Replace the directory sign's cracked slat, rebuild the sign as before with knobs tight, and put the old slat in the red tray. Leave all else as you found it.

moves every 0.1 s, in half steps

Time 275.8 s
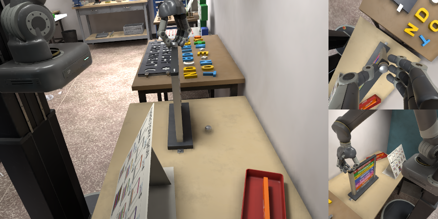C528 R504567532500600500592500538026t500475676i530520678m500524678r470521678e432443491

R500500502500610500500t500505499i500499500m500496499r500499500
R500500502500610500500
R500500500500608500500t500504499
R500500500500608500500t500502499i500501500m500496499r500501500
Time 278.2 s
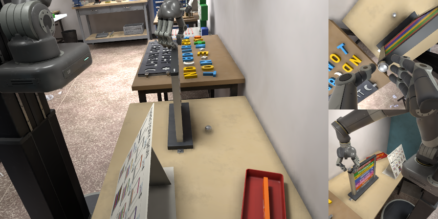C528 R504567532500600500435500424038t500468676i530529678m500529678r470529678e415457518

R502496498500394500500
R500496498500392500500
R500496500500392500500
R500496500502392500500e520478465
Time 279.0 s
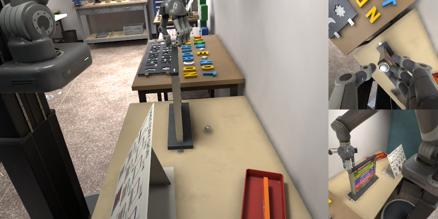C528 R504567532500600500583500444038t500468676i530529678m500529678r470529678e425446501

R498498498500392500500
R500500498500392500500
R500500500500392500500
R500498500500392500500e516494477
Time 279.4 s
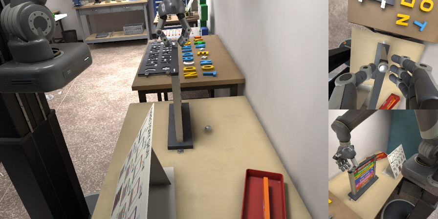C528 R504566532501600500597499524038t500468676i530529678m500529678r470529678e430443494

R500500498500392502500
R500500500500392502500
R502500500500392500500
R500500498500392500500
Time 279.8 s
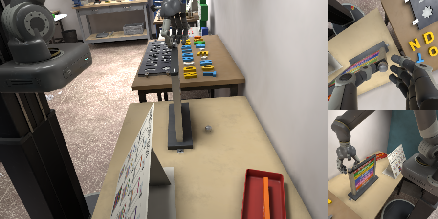C528 R504567532500600500547500588038t500468676i530529678m500529678r470529678e434442489

R498500498500392500500
R500500500500392500500e513498481
R500500500500392500500
R500502500500392500500t500505500i500496501m500495500r500496501
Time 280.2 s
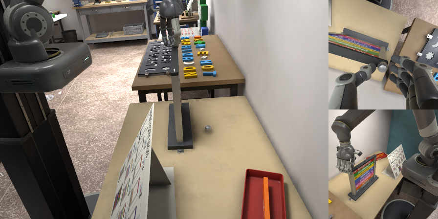C528 R504567532500600500476500597038t500468676i530529678m500529678r470529678e437442484

R500502500500392500500
R500502500500392500500t500505500i500496500m500494500r500495500
R500502500500392500500t500505500i500494500m500495500r500495500e515504483
R500502500500406500500t500505498i500497499m500498499r500497499
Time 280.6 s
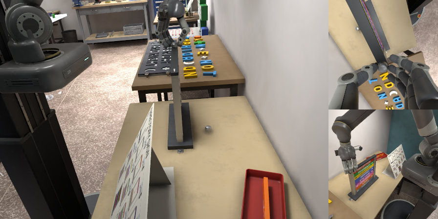C528 R504567532500600500408500539027t500473676i530524678m500523678r470523678e441442479

R500502500500448500500t500516494i500492497m500493497r500492497
Rt500527488i500487495m500487495r500487495
Rt500528487i500487495m500485494r500487495
R496498502500500502500i500490497m500482494r500490497
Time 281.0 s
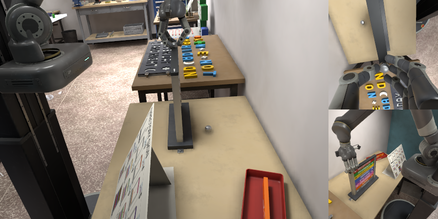C528 R505567532500600500403500526023t500480674i530511673m500525678r470511674e443443478

Rt500523490m500480494
Rt500518493i500499501r500499501
R490502503500516500500t500511497i500503502m500484496r500503502
R490504503500556500500t500507498i500505502m500486496r500505502
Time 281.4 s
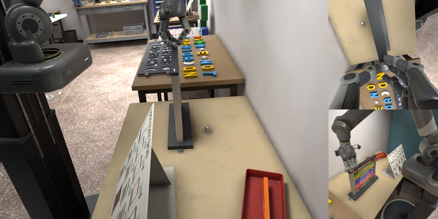C528 R505567532501600500406501535022t500482673i530510674m500526679r470510674e442443478

R490504503500594502500t500503499i500506502m500488496r500506502
R492504503500608502500t500501500i500507502m500490497r500507502
R494504502500610502500t500500501i500506502m500492497r500506502e482500527
R494504502502612502500m500490497
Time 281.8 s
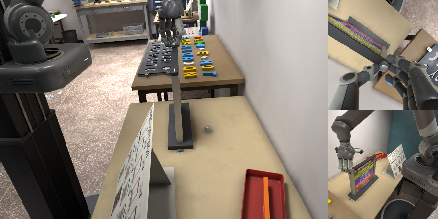C528 R504567532501600500460500592023t500478675i530517676m500524678r470517676e439442482

R496506504502612502500t500506498i500500501m500489496r500499500
R496506502500610502500t500509498i500498500m500490497
R496506502500612502500
R496506502500612500500t500508498i500499499
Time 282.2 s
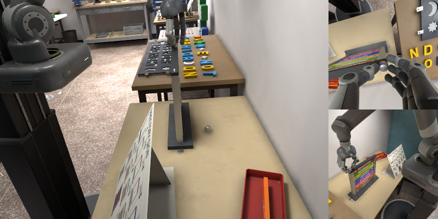C528 R504566532500600500541500591022t500478675i530516677m500523678r470515676e435442487

R496506502500610500500t500506498i500501500m500492498r500501500e480504529
R498506504502612500500t500504499i500502500m500493498r500502500
R498506504502612500500t500502500i500503501m500494498r500503501
R498506502500610500500m500492497
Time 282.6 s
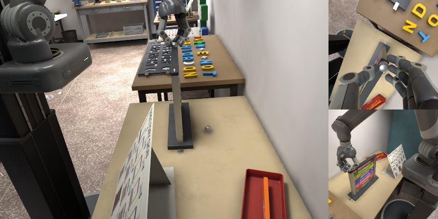C528 R504566532500600500595500530023t500478675i530518677m500524678r470517677e431443492

R500506504500610500500t500505499i500501500m500491497r500500501e480510533
R500506504500612500500t500506498i500499499r500499499
R498506502500612500500
R500506502500610500500i500499500
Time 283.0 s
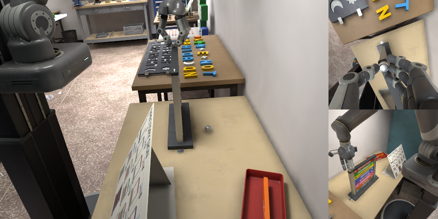C528 R504567532499600500586501450023t500478675i530518676m500524678r470517676e427445499

R500506502500610498500t500506498i500499500m500489497r500499500
R500506502500612498500t500509497i500498499m500488496r500498499e473518542
R500506500500612500500
R500504500500612500500i500498500m500487496r500498500
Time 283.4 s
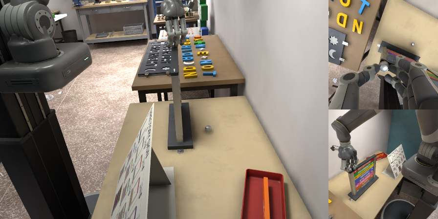C528 R504567532500600500520500402022t500479674i530516675m500524678r470515675e422448506

R500504498498612500500
R500506498498610500500m500486496
R500506498500610500500
R500506498500612500500t500506499m500490497r500501500e471540550
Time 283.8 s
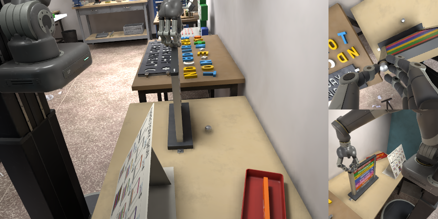C528 R504567532500600501450501413022t500479674i530515676m500524678r470514676e417453515

R498506498498598500500t500504499m500493498
R500506498498558500500t500501500m500498500r500501500
Rt500499500i500501500m500502500
R501506492500506502500t500498500i500503500m500503500r500502500
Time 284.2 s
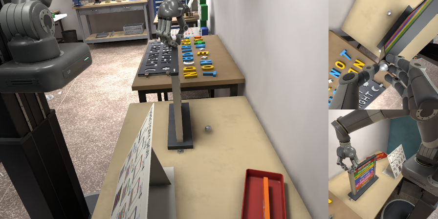C528 R504567533500600501417500444025t500477675i530515676m500525678r470515676e413459521

Rt500497500i500505500m500504500r500504500
R500502498498502500500t500495500i500508501m500505500r500508501
Rt500493500i500510501r500511501
Rt500492501i500509502m500502500r500510502
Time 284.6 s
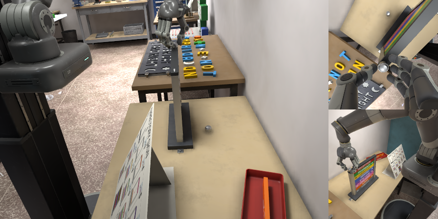C528 R504567532500600500417500445036t500471675i530524677m500530678r470524677e414459521

Rt500496501r500507501
Ri500504501
R498500500r500502500e511480479
Re521466460
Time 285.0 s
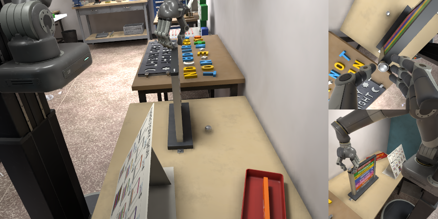C528 R504567532500600500416500445039t500468676i530529678m500530678r470529678e415458519

Re523466458
Re523470458
Re525472460
Re523476460
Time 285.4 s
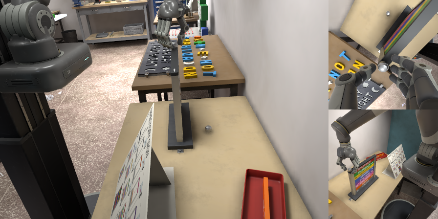C528 R504567532500600500416500445039t500468676i530529678m500530678r470529678e420451510

Re523478462
Re523480462
Re524482464
Re524486464
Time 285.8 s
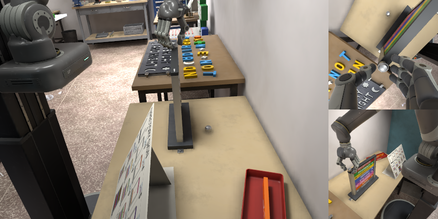C528 R504567532500600500416500445039t500468676i530529678m500530678r470529678e425446502

Re522488464
Re522490466
Re522490468
Re522492468
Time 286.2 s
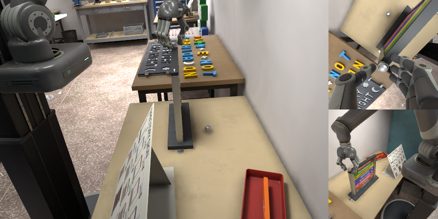C528 R504567532500600500416500445039t500468676i530529678m500530678r470529678e430444495

Re522492468
Re520494471
hold
hold
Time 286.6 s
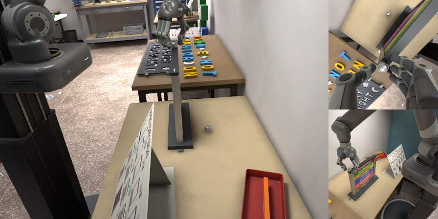C528 R504567532500600500416500445039t500468676i530529678m500530678r470529678e434443489

hold
R500464498
R505434490500498500500t500497500i500503500m500503500r500503500
R525442454500482500500
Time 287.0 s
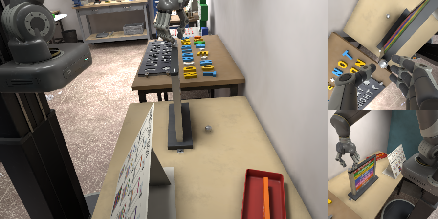C528 R504558530500600500418500443041t500467676i530530678m500531678r470530678e432440487

R544470415500462500500
R561490390500454500500
R560502386500452502500
R556520388500446502500
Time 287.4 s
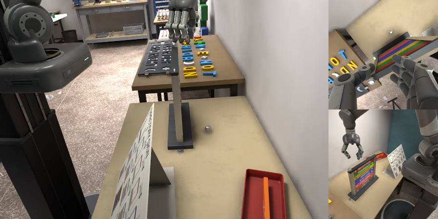C528 R517557507500600500443500418044t500465676i530532678m500533678r470532678e436439477

R555542396500442500500
R546572413500442498500
R535598431500442500500
R525614452500444500500
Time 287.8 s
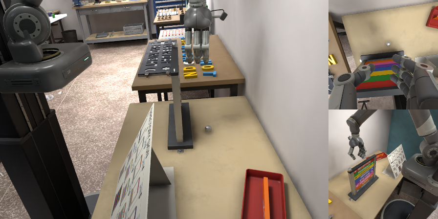C528 R527575489499600500485500401044t500465676i530532678m500533678r470532678e449444471

R516624469500448498500
R510628477500452498500e569556485
R511628479500452498500
R512626477502450498500
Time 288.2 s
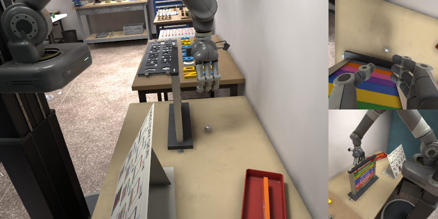C528 R529603483499600500523500403044t500465676i530532678m500533678r470532678e465458468

R511626479502452498500
R511626479500452498500
R509620483500456498500
R507598491502474496500
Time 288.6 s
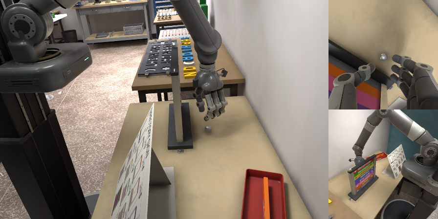C528 R532627479498600499552500415044t500465676i530532678m500533678r470532678e479476465

R504570498
R500536500
R500512502
R498500500500500500500
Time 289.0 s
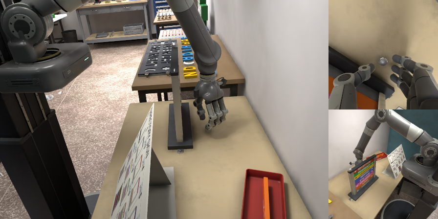C528 R532637478500600500555500416044t500465676i530532678m500533678r470532678e482483465

hold
R500500500
R500504500i500499500m500499500
R500522502t500504499i500498499m500498499r500499500
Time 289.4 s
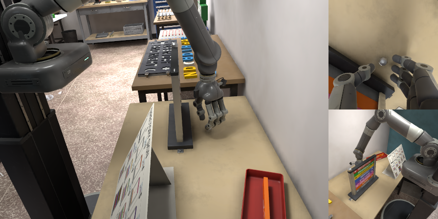C528 R532637478500600500555500416044t500465676i530532678m500533678r470532678e482483464

R500542502t500502500i500498500m500498500r500498500
R500548502t500504500
R500538500500500498500i500497500m500497500r500497500
R498520500t500510500i500489500m500489500r500490500
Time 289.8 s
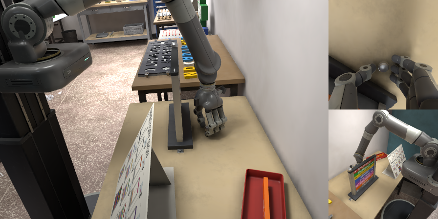C528 R532646479500600500555500416038t500469676i530529678m500530678r470530678e485491466

R500506500t500512500i500488500m500488500r500489500
Rt500504500i500497500m500497500r500497500
Rt500504499i500499500m500499500r500499500
Rt500506497i500500499m500497498r500499499
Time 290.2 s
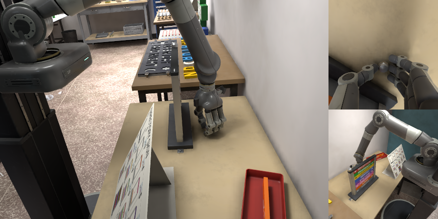C528 R532646479500600500555500416027t500475676i530523678m500524678r470523678e485491466

R500500500t500509497i500497499m500495499r500497499
R500478500
R500452500500498500500i500497499m500493498r500497499
R500434500500484500500i500497499m500491497e483448481
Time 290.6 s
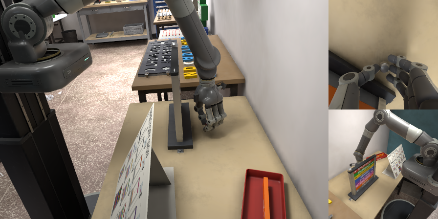C528 R532640479500600500557500418025t500478675i530519677m500526679r470520677e484487466

R500428498500464500500m500490497r500498500
R500424498500444500500
R500422500500428502500
R500420500498422502500r500499500
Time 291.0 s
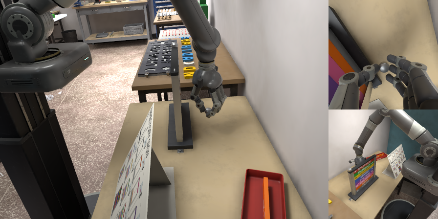C528 R532623479501600500588499452025t500478675i530518676m500525679r470519677e479474459

R500422500500422500500
R500422500500422502500
R500422500500422502500
R502422500500422502500
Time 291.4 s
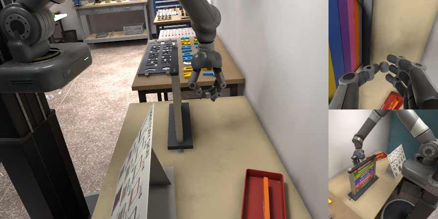C528 R532605479501600500599499511025t500478675i530518676m500525679r470518677e472464450

R502420500500420502500
R500420500500420500500
R500422500500422500500
R500422500498422502500
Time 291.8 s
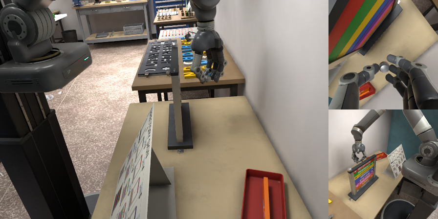C528 R532587479501600500575499566025t500478675i530518676m500525679r470518677e465456443

R500422500498422502500
R500422500500422502500
R498424498500422502500e474482470
R494430494500422502500
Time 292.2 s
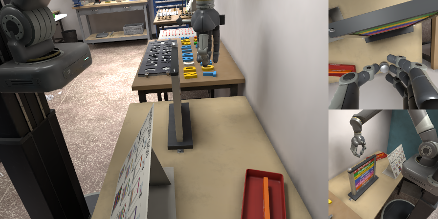C528 R531570478501600500524500597025t500478675i530518676m500525679r470518677e459450437

R489438491500422500500
R479448487500420500500
R471456482500420502500
R462466475500422502500
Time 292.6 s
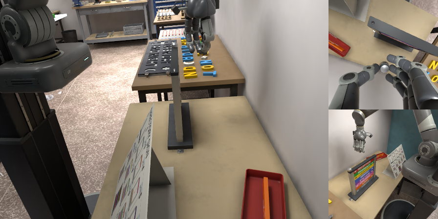C528 R526559475500600501464500593025t500478675i530518676m500525679r470518677e451445431

R456476469500422500500
R445486464498422500500t500506499m500489497
R439492460498422502500
R437496458500422502500e447482466
